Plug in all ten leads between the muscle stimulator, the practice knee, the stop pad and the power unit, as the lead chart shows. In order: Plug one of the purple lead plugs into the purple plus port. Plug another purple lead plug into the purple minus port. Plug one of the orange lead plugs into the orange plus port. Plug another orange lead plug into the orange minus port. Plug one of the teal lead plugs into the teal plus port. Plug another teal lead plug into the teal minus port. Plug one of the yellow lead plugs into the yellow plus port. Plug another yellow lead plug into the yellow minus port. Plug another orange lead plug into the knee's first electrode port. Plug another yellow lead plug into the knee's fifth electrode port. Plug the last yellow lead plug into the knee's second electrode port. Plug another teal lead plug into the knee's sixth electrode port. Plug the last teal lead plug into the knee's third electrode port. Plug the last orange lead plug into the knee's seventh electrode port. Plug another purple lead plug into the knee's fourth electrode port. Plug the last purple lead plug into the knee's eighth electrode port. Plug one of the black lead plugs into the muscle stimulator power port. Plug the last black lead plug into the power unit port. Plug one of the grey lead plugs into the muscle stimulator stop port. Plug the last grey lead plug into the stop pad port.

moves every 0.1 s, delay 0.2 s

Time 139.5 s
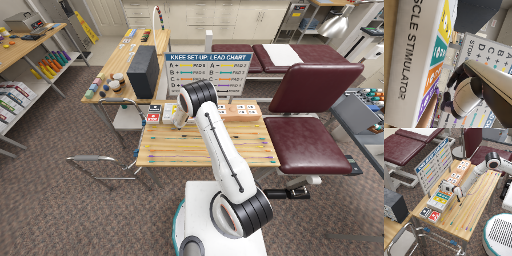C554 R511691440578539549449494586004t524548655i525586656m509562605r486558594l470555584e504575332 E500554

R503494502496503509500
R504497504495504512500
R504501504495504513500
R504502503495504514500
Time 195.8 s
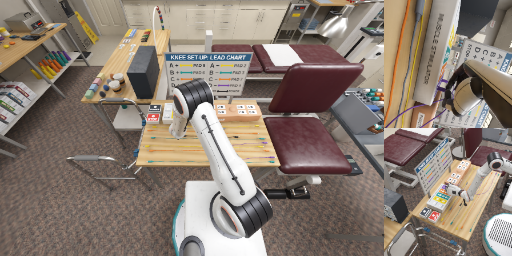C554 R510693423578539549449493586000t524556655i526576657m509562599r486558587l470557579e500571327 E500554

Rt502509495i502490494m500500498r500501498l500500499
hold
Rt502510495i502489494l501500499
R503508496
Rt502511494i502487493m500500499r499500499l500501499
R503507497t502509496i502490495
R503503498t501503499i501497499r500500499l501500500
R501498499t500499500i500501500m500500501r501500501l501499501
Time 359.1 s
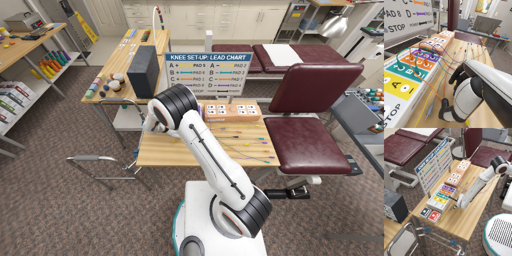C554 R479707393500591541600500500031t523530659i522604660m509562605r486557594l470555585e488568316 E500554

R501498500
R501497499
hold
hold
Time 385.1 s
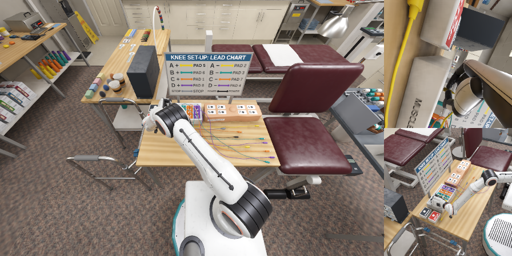C554 R469697440581532549449497586000t522555655i526580658m509564589r486562579l469560572e482596327 E500554

Rt504514492i503485491m500499504r500499502l501499502
Rt503502497i501496496m499499508r500495505l502497507
Rt503493500i500504499m499498514r500498509l502495509
Rt503492500i500506499r500498506l501497509
Rt502492501i499506500m500500507r500499504
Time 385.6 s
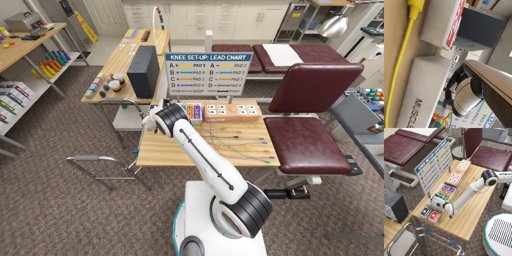C554 R469697440581532549449497586000t522555655i526580657m509563593r486560582l469558575e482596327 E500554

Rt500497500m500500503r500500503
Ri499500500m500500502r500500503l500500502
R501497499i500499500m500500502r500500503
R501491501500500502500r500500503
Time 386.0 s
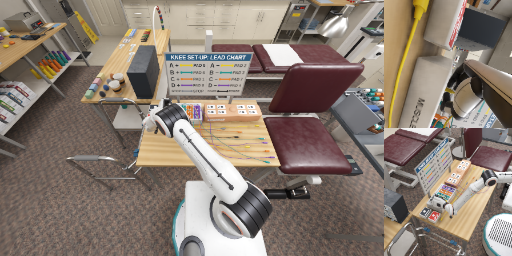C554 R469697439581532549449498586006t525547654i525587656m509561604r486558590l470555583e482596327 E500554

R501484503500499505500
R501483502500499506500r500500502
R502485500500500506500
R502491499
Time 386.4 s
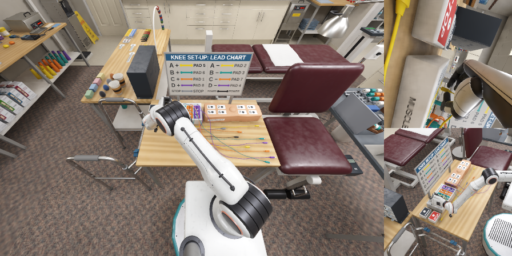C554 R469693440579535550448495586005t525547654i525586657m509561605r486558593l469555585e483593327 E500554

hold
hold
hold
hold
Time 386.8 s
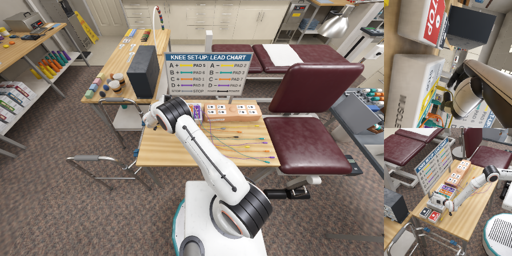C554 R469691440578539549449494586005t525547654i525586657m509561605r486557594l469555585e484588326 E500554

hold
hold
hold
hold
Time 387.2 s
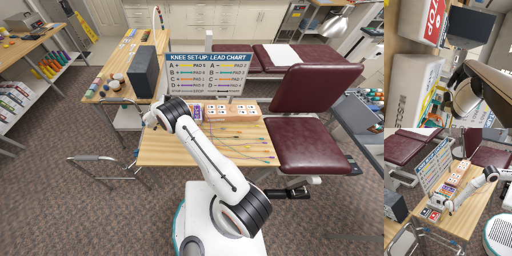C554 R469691440578539549449494586005t525547654i525586657m509561605r486557594l469555585e484588326 E500554

hold
hold
hold
R500499500t500501500i500498500
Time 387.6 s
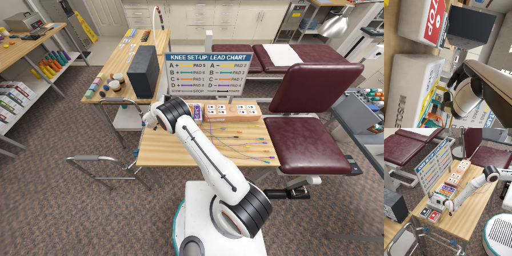C554 R469691440578539549449494586005t525547654i525586657m509561605r486557594l469555585e484588326 E500554

Rt500505500i501495500
R500499500
Ri501495500
Rt500503500i500495500
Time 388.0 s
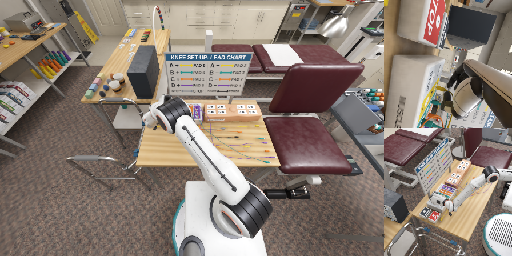C554 R469691441578539549449494586003t525549654i525585657m509561605r486557594l469555585e484589326 E500554

Ri500495500
Rt500503500i500495500
R501500499t500504500i501495500
R500502498i501495499
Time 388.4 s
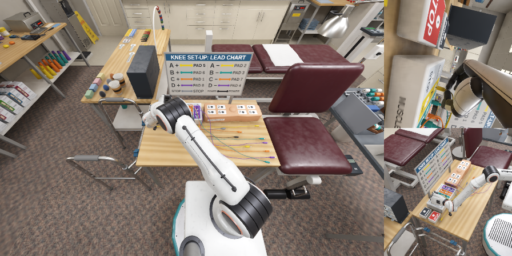C554 R469691441578539549449494586000t525554654i526578657m509561605r486557594l469555585e484589326 E500554

R500503498t500503499i500496498r500500499
R501505498t501505498i501494497m500500497r500500497l501501498
R502508497t501505497m500500496r500500496l501501497
R502510495499500500500t502506497i501493496m500500496r500500496l501501497
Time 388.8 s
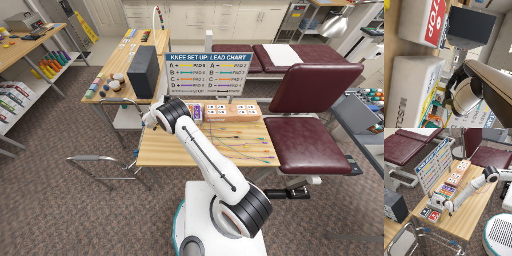C554 R468692441578538550449493586000t523555655i526576657m509561605r486557594l469555585e484589326 E500554

R502512494m500500496r500501497l500501497
R504512495
R504508498t502507496i502491495m500500497r500501498l500501498
hold
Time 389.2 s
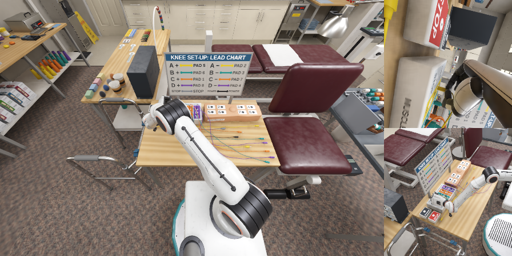C554 R468693440578538550449493586000t524555655i526576658m509562600r486558589l470557581e483590326 E500554

R503508496t502508496i502490495m500501498r500500498l501500498
R502508496
Rt502510495i502489494m500500498r500500498
hold
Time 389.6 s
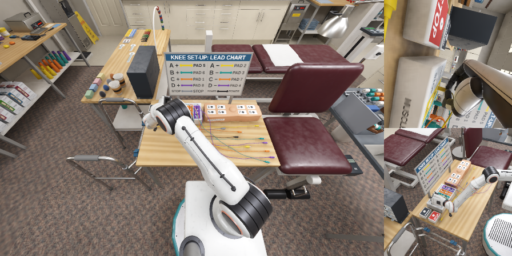C554 R468693441578538550449493586000t524555655i526576658m509562597r486558587l470557579e483590327 E500554

Rt502511495i502488493r499501498l500500499
Rm500500499
R502504498t502507496i502492495m500500501r500500501l500500501
R499499498t501499498i500501497m500500503r500500503l500500502
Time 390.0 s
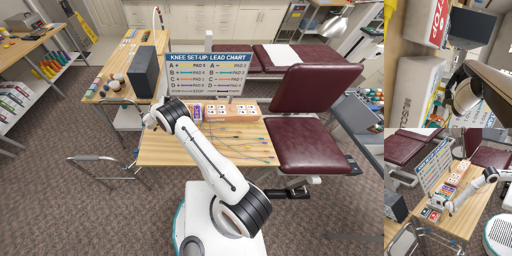C554 R468693441578538550449493586000t523556655i526576658m509562596r486559585l470557577e483590327 E500554

R492495493t501494500i499507499
R483490487500500501500t501493500i499509500m500500503r500500503l500500502
R479487482503503505500m499500503r500500503l500500502
R480487481505507508500i500503501m499500503r500500503l500500502
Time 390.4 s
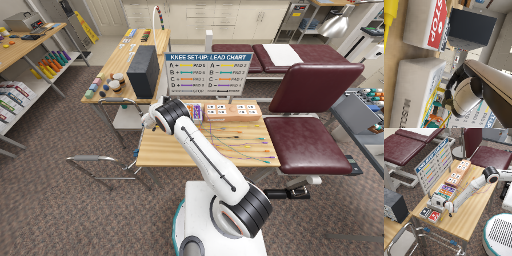C555 R466692438578539549449494586000t524553654i526580656m509562599r486559588l469557579e483590325 E500554

R484491484505510511500m500500503r500500503l501500502
R489494488506511512500i500499500m500500503r500500503l501500502
R491496489507511513500t500501500m500500503r500499502
R492496489506511513500m500500503r500499502l500499502
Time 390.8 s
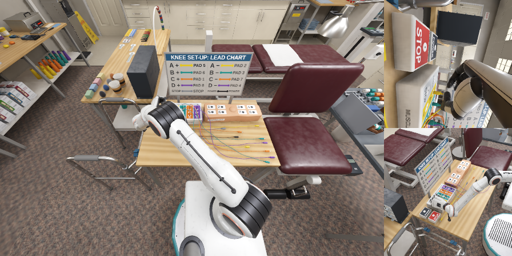C554 R458688431577547544460481590004t525548654i526585657m509562602r486558591l469557582e479588321 E500554

R491496490506511513500
R492497490507511512500
R493498489507510512500l501499501
R492498489506510513500
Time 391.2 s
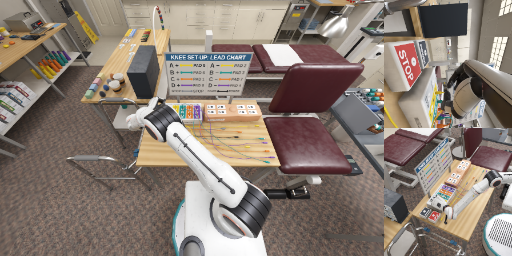C554 R453687427572558537480466592002t525549654i526584657m509561605r486557594l469556584e476590319 E500554

R492497489506511513500
R492498489506511512500
R492498489506511512500
R492498489506511513500
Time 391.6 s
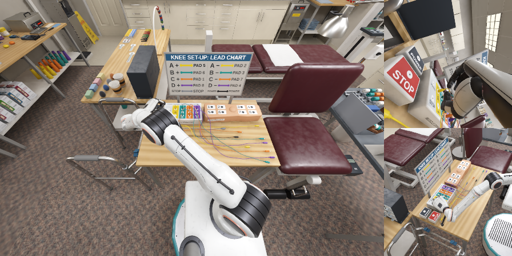C554 R449687422565569533503455589002t525549654i526584657m509562605r486557594l470555585e474591317 E500554

R492499489506511513500
R493499489506510512500
R493500489506511512500
R492499489506511512500
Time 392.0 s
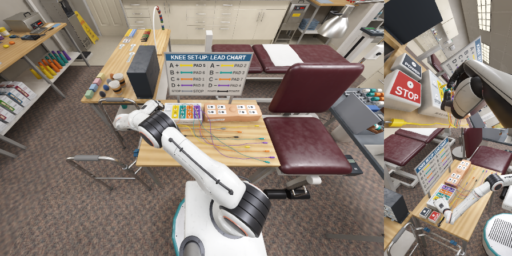C554 R445688417555578530526449582002t525549654i526584657m509562605r486557594l470555585e472593315 E500554

R492500489506510513500
R492500489507510513500
R493500489506511512500
R492501489506511512500
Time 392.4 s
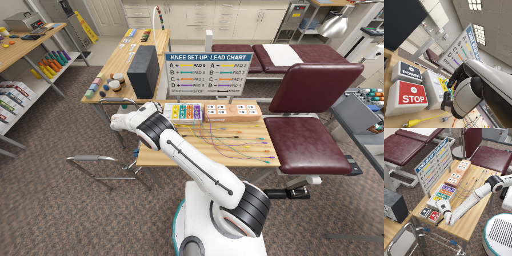C554 R440689413543584531549449571002t525550654i526584657m509562605r486557594l470555585e470594314 E500554

R492501489506511513500
R493502488506510513500
R493502489506510513500
R492503489506511513500
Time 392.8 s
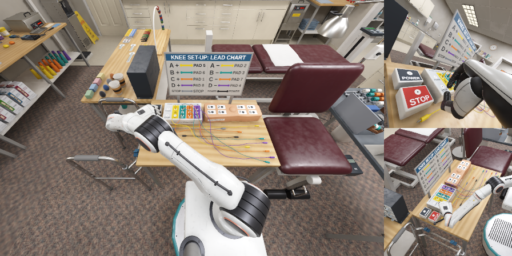C554 R436690409532589534569454556002t525550654i526584657m509562605r486557594l470555585e469595312 E500554

R492503490506511513500
R493504489505510513500
R493505489506510513500
R493506490506510513500
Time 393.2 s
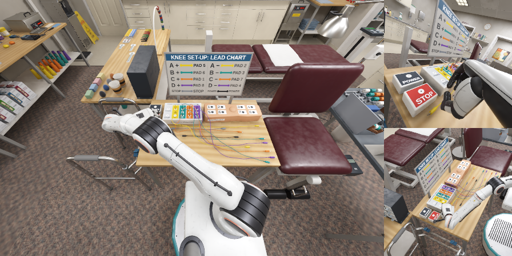C554 R431692405519590539585465540002t525550654i526584657m509562605r486557594l470555585e468595311 E500554

R494508491506510513500
R495508491506510513500
R496510492505510513500
R496513493506510513500
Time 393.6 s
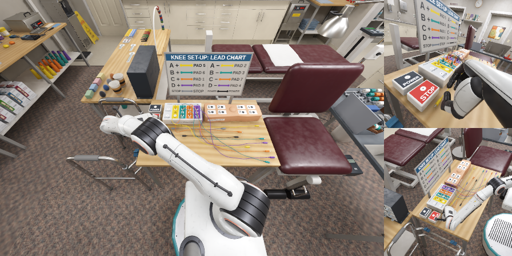C554 R428695401509589545594478525002t525550654i526584657m509562605r486557594l470555585e467595309 E500554

R497517495505509511500
R498521495504508510500
R499520497502504506500
R500516499501501502500
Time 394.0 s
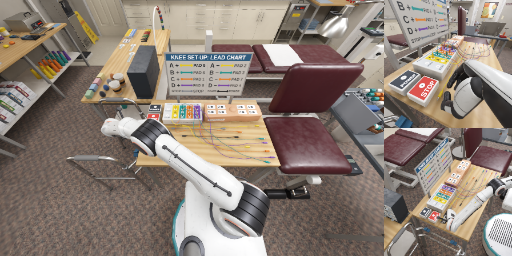C554 R425701399500585553599494509002t525550654i526584657m509562605r486557594l470555585e466596309 E500554

R501508499
R501501499
hold
R501499499
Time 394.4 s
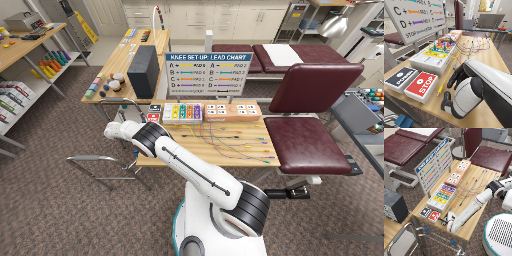C554 R425708399498584555600499505002t525550654i526584657m509562605r486557594l470555585e466601310 E500554

R502499500
R504500508
R507501516
R509505522
R509508523
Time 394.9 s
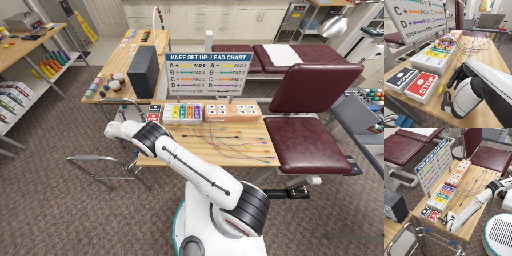C554 R425708399498584555600500505002t525550654i526584657m509562605r486557594l470555585e466601310 E500554

R506513517
R504517511
R502516504
R501510499
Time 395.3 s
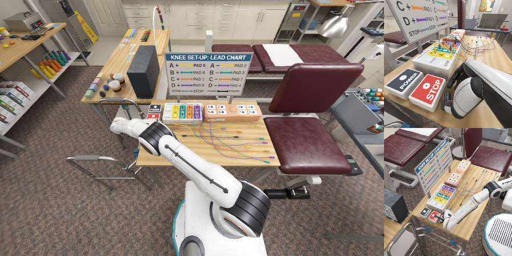C554 R428712409498584554600499505002t525550654i526584657m509562605r486557594l470555585e468608315 E500554

R500504492
R501502485
R501502480t499499501
R501502478i499501501
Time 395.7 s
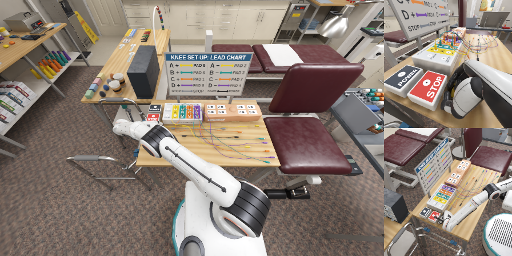C554 R428717410498584555600499505001t525550654i526584656m509562605r486557594l470555585e468612315 E500554

R501502478t498499501
R501502478
R501502480
R501501483t497499501
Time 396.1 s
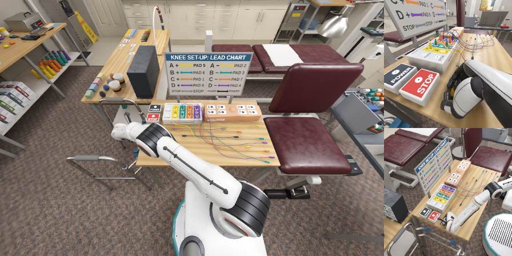C554 R428717402497583555600500505001t526550654i526583656m509562605r486557594l470555585e466606312 E500554

R502491491i499502501
R502481497499499500500
R502479501499493500500t500499500i500500499
R504485501499486499500t501500499i500499499
